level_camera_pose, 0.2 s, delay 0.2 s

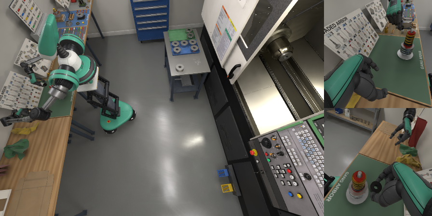R -1264 1153 833, 34 94 2, 6 0 -100, 17, tips 16 24 124, 15 67 125, 6 45 62, -10 43 56, -22 42 51. L -1257 1160 514, 38 87 33, 67 -1 -74, 35, tips 15 -13 125, 15 -81 125, 7 -44 74, -10 -41 66, -21 -39 60. Base. Camera 1361, -2 90 43, 100 2 0
R184788458534594502506500400017t500500500i500500500m500500500r500500500l500500500 L186790379538587533567499426035t500500500i500500500m500500500r500500500l500500500 B500500500

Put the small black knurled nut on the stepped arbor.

R190781453533594510529500404002t502521494i503479493m500499501l501499501 L186790378537587533567499426034
